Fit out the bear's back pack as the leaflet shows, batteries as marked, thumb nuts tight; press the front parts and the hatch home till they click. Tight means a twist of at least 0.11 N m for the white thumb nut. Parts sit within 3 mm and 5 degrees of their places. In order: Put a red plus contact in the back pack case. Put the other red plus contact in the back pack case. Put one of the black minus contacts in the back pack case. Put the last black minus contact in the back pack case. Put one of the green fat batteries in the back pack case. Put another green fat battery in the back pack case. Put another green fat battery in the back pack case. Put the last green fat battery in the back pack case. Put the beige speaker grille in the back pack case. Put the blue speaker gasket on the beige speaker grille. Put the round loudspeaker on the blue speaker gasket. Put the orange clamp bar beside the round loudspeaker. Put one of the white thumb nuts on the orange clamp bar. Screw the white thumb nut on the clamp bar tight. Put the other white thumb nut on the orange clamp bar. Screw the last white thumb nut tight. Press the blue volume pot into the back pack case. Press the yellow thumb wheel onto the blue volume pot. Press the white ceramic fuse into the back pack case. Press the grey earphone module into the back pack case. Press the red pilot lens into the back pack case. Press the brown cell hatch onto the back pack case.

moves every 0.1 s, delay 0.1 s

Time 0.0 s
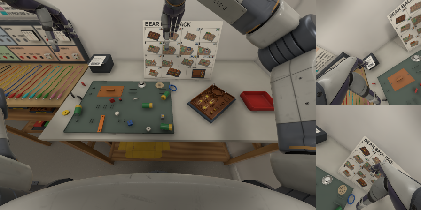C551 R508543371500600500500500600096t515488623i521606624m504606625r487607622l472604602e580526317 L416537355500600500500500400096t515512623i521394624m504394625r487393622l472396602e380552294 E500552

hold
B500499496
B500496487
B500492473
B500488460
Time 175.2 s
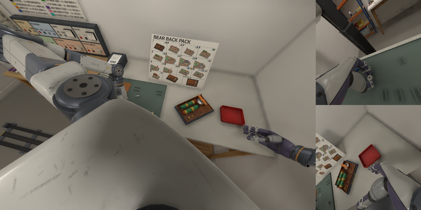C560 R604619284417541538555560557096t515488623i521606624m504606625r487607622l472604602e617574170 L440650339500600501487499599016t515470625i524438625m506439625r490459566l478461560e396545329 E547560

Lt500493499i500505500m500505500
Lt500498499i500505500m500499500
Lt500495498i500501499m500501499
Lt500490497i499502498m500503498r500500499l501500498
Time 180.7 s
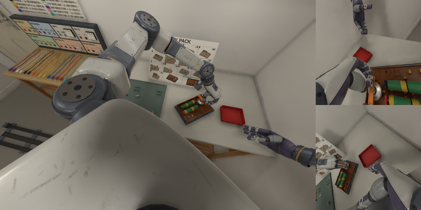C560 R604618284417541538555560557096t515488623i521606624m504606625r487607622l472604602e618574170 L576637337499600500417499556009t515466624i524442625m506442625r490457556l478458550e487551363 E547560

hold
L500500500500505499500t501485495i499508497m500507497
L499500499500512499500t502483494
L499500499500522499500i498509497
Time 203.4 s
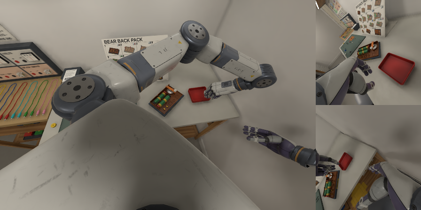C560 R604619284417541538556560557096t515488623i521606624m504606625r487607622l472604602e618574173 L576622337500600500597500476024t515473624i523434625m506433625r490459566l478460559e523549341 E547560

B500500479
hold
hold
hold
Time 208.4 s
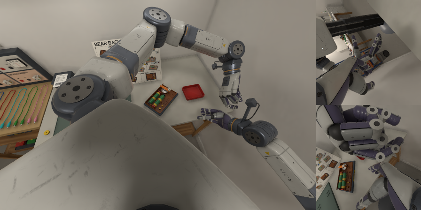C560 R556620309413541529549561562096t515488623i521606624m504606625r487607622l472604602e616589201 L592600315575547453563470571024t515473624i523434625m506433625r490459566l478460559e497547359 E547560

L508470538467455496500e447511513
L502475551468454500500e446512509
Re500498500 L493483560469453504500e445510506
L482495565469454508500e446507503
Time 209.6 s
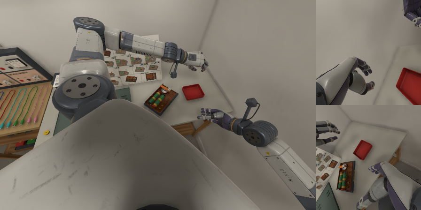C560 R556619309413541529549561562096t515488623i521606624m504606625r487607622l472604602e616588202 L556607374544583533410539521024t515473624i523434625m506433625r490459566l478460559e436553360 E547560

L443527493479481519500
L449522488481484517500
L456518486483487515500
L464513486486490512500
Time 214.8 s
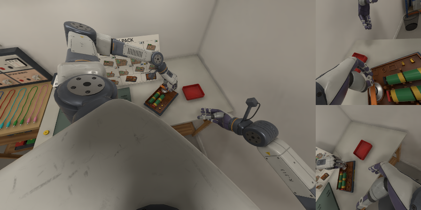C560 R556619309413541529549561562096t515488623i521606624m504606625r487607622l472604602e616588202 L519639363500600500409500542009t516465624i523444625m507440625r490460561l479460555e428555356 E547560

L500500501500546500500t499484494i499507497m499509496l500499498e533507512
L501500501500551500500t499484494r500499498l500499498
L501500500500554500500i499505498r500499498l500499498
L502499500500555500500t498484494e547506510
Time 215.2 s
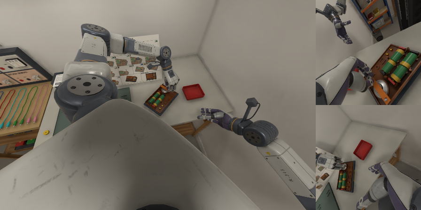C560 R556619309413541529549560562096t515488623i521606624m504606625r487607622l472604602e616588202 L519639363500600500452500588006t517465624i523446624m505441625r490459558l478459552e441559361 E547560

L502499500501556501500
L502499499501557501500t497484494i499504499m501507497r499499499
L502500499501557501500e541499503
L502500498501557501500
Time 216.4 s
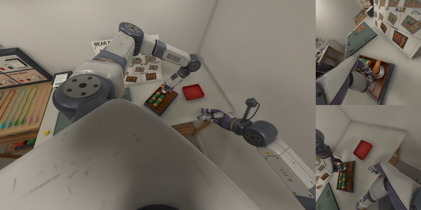C560 R556620308413541529549561562096t515488623i521606624m504606625r487607622l472604602e616588201 L519639364500600499596500528007t517465624i524445625m507441625r490457556l478458551e471559364 E547560

Lt497492497i499502499m500504498
L500498498501498500500t500501500i500501500m500501500
L499497498501494500500t500502500i500498500m500498500
L500497499501491500500t500504500i500496500m500496500
L500499500501479500500t499506500i500490500m500493500r500501502l500501501e495501500
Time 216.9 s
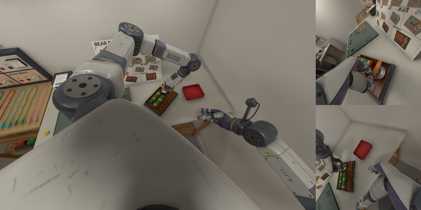C560 R556620309413541529549561562096t515488623i521606624m504606625r487607622l472604602e616588201 L519638363500600499594500533012t518469625i524443625m507439625r490457556l478458551e471559364 E547560

L500500500500461500500t498506500i500489500m500495500r500502506l501503503
L499501501500448500500t498502500i500494500r500501505l500501504e480503500
L499501500500444500500l500501503
L499500500500443500500t499499500r500500502l500499504
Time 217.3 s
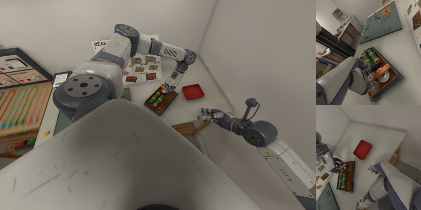C560 R555619309413541529549561562096t515488623i521606624m504606625r487607622l472604602e616588201 L519638363500600500562500578025t516473624i524433625m507434625r490459561l478460554e467560364 E547560

L499499500500442500500r500500502e460499497
L499500500500443499500r500500502
L499500500500443499500r500500502
L499500500500444499500r500500502l501501501e451491490
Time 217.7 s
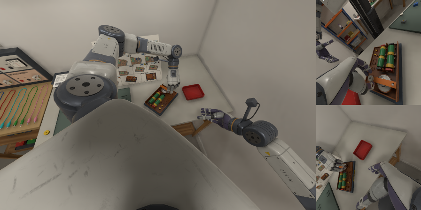C560 R556619309413541529549561562096t515488623i521606624m504606625r487607622l472604602e616588202 L519638363500600500487500599024t515473624i524433625m507434625r490459563l478459558e452561363 E547560

L500500500500445500500r500500502
L500500499500450499500
L500500499500456499500r500501501l500501501
L500499499501463499500
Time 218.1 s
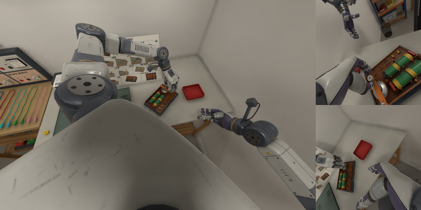C560 R556619309413541529549561562096t515488623i521606624m504606625r487607622l472604602e616588202 L519638363500600500423500564024t515473624i524433625m507434625r490459565l479460559e434557359 E547560

L500500499501468500500
L500500499500472499500
L501500500500476499500
L500500500500479500500
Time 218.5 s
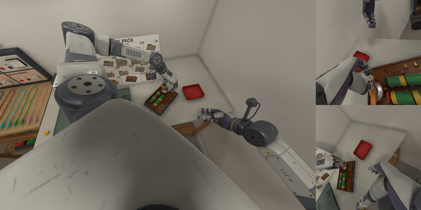C560 R556619309413541529549561562096t515488623i521606624m504606625r487607622l472604602e616588202 L519638363500600500403500525024t515473624i524433625m507434625r490460566l478461560e426555355 E547560

L500500500500481500500
L500500499500482500500
L500500499500483500500
L500500500500483500500
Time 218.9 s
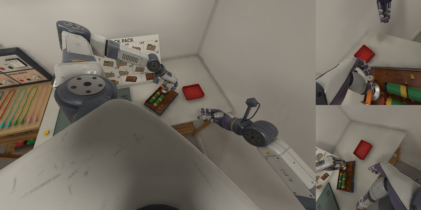C560 R556619309413541529549561562096t515488623i521606624m504606625r487607622l472604602e616588202 L519638363500600500400500498024t515473624i524433625m507434625r490460566l478461560e423553353 E547560

L500500500500483500500
L500500500500482500500
L500500500500481500500
L500500500500478500500
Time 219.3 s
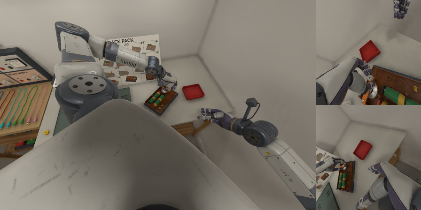C560 R556619309413541529549561562096t515488623i521606624m504606625r487607622l472604602e616588202 L519638363500600500403500474024t515473624i524433625m507434625r490460566l478461560e421554353 E547560

L501500500500476500500
L501500500500473500500e507503504
L501500501500469500500
L501499501501466500500
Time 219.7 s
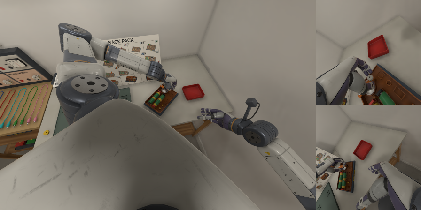C560 R556619309413541529549561562096t515488623i521606624m504606625r487607622l472604602e616588202 L519638363500600500419500442024t515473624i524433625m507434625r490460566l478461560e423555353 E547560

L501500500500463500500
L501500500500461500500
L500501500500461500500
L500501500500460500500e535516510
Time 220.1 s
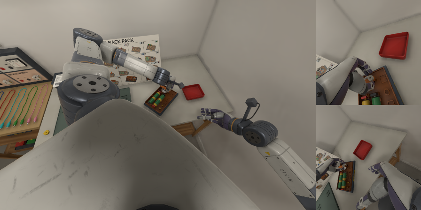C560 R556619309413541529549561562096t515488623i521606624m504606625r487607622l472604602e616588202 L519638363501600500459500409024t515473624i524433625m507434625r490460566l478461560e430560356 E547560

L500501500500457501500
L501500500500454501500
L500501500499451501500
L500501500499461501500e532514503
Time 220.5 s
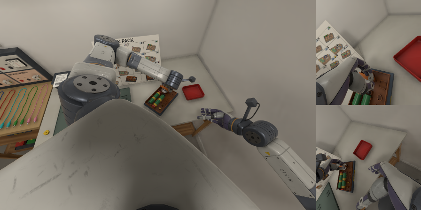C560 R555619309413541529549561562096t515488623i521606624m504606625r487607622l472604602e616588202 L519638364501600501519500402024t515473624i524433625m507434625r490460566l478461560e444568360 E547560

L500501499499479501500
hold
hold
hold
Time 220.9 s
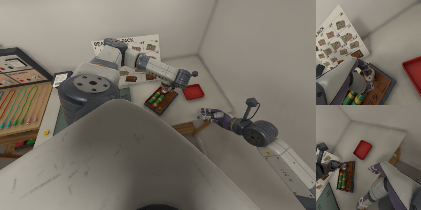C560 R555619309413541529549561562096t515488623i521606624m504606625r487607622l472604602e616588202 L519638363501600500545500411024t515473624i524433625m507434625r490460566l478461560e452571361 E547560

L500500500
L500501500t500495500i500505500m500505500
L500502500
L500503500500501500500t500495500i500505500m500505500
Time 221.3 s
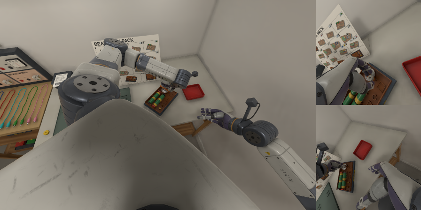C560 R555619309413541529549561562096t515488623i521606624m504606625r487607622l472604602e616588202 L519638363500600500545500411019t515470624i524436625m507436625r490460566l478461560e452571361 E547560

Lt500496500i500505500m500505500
L500501500500501500500t499500500i500505500m500505500
L500500500500502500500i499505500m500501500
L500500500500506500500
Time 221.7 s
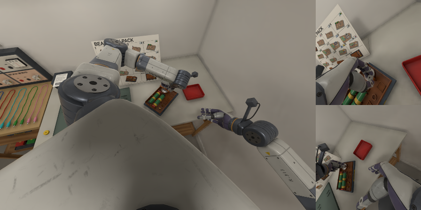C560 R556619309413541529549561562096t515488623i521606624m504606625r487607622l472604602e616588202 L519639364500600500544500410012t515468625i524442626m507441626r490460566l478461560e453571361 E547560

L500500500500512500500t501491498i499503499m499504498l501500499
L500500499500523500500t501486496i499505498m499507497r500500497l501500497
L500500499500536500500t501486496
L500500500500544500500i499506497m500507497r500500497l501499497
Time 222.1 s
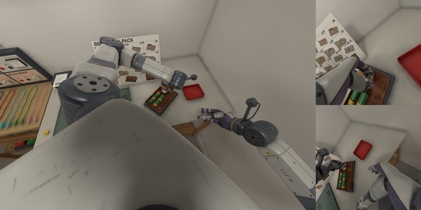C560 R555619309413541529549561562096t515488623i521606624m504606625r487607622l472604602e616588202 L519639363500600500521500402010t516466624i524442626m506441625r490460564l479461558e449570360 E547560

L500500500500544500500r500500497l501499497
L500499500500541500500t501486495i499507497
L500499499500540499500t501484495i498508498m500508497r500500497l500500498e468480491
L500499499500538499500t500483494i498509497r500499497l500500498
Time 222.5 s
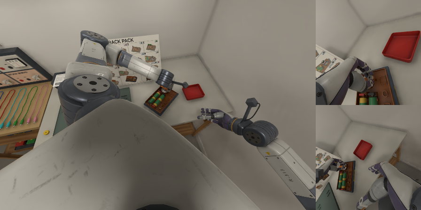C560 R556619309413541529549561562096t515488623i521606624m504606625r487607622l472604602e616588201 L519639363499600500461500408009t516466624i524442625m506442625r490460561l479460554e435563358 E547560

L500499499500537499500l500500498
L500500499499534499500m499509496r500499498l500499498
L500500499499531500500r500499498
L500500499500527500500
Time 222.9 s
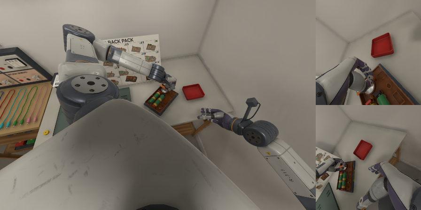C560 R556619309413541529549561562096t515488623i521606624m504606625r487607622l472604602e616588201 L519639363500600500421500438009t515466624i524443625m506442626r490459557l479460552e425556354 E547560

L500499499500523499500
L500499499500521499500r499498499l500499499
L500500499500519500500
L500500499500518500500
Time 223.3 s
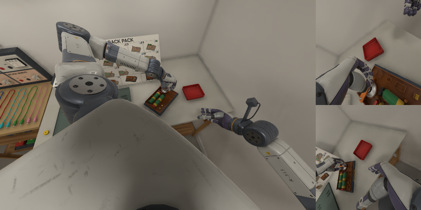C560 R556619309413541529549561562096t515488623i521606624m504606625r487607622l472604602e616588201 L519639363500600500406500467009t515466624i524443625m506442625r490458556l478459551e422554353 E547560

L500500499500517500500
L500499499500516500500
L500499499500516500500
L500500499500517500500e504497503
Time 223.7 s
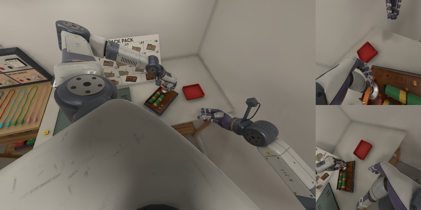C560 R556619309413541529549561562096t515488623i521606624m504606625r487607622l472604602e616588201 L519639363500600500400500490009t515466624i524443625m506442625r490457556l478458551e422553353 E547560

L500500499500518500500
L500499499500519501500
L500500499500521501500
L500500499499524500500
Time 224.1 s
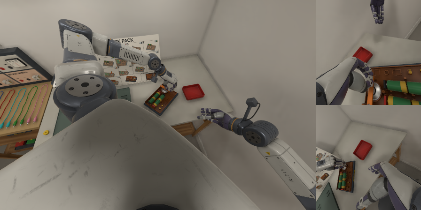C560 R556619309413541529549561562096t515488623i521606624m504606625r487607622l472604602e616588201 L519639363500600501401499516009t515466624i524443625m506442625r490457556l478458551e424553354 E547560

L499499499499528500500
L499499499500533500500
L499500499500539500500e524506510
L499500499500545500500
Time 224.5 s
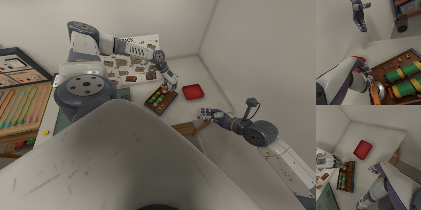C560 R555619309413541529549561562096t515488623i521606624m504606625r487607622l472604602e616588201 L519639363500600500416500555009t515466624i524443625m506442625r490457556l478458551e429555357 E547560

L500500500500550500500
L500500500500553500500e544508512
L500500500500555501500
L500499500500556501500e547503508
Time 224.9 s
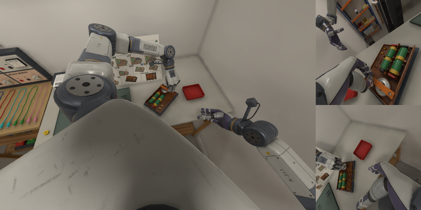C560 R556619309413541529549561562096t515488623i521606624m504606625r487607622l472604602e616588201 L519639363501600500473500596008t515466624i524444625m506442625r490457556l478458551e444559361 E547560

L500499500501556501500
L500499500501557501500e540499503
L500500500501556501500
L500500500501555501500e531494501
